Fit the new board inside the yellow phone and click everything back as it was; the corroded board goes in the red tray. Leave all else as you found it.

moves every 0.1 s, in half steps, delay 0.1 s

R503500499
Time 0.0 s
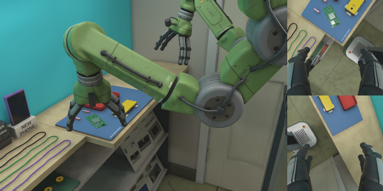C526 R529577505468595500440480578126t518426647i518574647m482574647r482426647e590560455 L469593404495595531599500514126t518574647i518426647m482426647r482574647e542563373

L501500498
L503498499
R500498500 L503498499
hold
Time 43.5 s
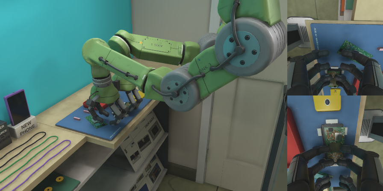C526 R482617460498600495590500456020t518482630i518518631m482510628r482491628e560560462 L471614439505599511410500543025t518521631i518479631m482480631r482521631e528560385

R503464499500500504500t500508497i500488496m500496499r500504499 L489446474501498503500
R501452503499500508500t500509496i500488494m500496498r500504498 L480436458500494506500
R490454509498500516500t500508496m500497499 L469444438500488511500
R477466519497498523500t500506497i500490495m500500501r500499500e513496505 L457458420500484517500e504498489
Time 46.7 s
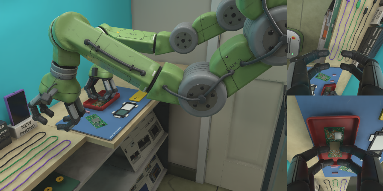C526 R457615478490597478590500456023t519481631i518519631m482513629r482488629e538552473 L443589393468595507406468513025t518521631i518479631m482480631r482521631e534557374

Rt500494500i500507500m500508501r500492501
R503500499t500496500r500493501
Rt500499499i500504500
Rt500501499m500502501
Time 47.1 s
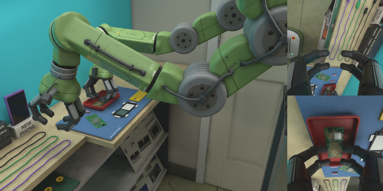C526 R457615478490597478590500456033t518476630i518525630m482520630r482479630e539553473 L443589393468595507406468513025t518521631i518479631m482480631r482521631e534557374

Ri500502500
Rt500502500
Rt500502500i500499500
Rt500502500m500498500r500502500
R502498501t500505499i500494498m500494498r500506498
R504484500500500504500t500507497i500489496m500489495r500510495
R504468500501502509500t500500501i500498501m500502501r500498501
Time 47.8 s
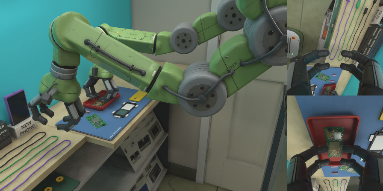C526 R457614478488597478590501456022t518482629i518520628m482516628r482484628e540553473 L443589393468595507406468513025t518521631i518479631m482480631r482521631e534557374

R502460494500512515500
R503466486500524517500m500507503r500493503
R504478478497532518500
R501490486497524512500
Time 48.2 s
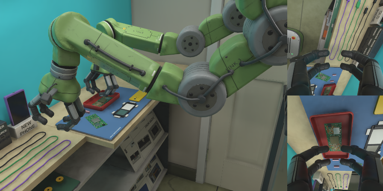C526 R457607476476595480584510446026t519479631i518521631m482520631r482479630e548557470 L443589393468595507406468513025t518521631i518479631m482480631r482521631e534557374

hold
R500500500
hold
hold
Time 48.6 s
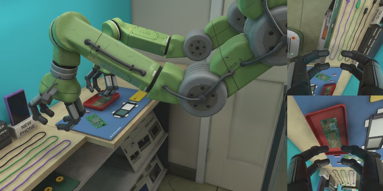C526 R457607475472594481579512440027t519478631i518521631m482521631r482478631e549558470 L443589393468595507406468513025t518521631i518479631m482480631r482521631e534557374

hold
R503496486499524504500
R504494474497550507500
R505496465496562509500
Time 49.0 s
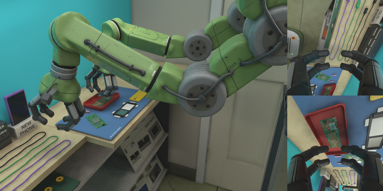C526 R457606472466593486567513427027t519478631i518521631m482521631r482478631e553560467 L443589393468595507406468513025t518521631i518479631m482480631r482521631e534557374

R504496463496566509500
R502496462490566504500
R500496463483566500500
R499498465479564498500
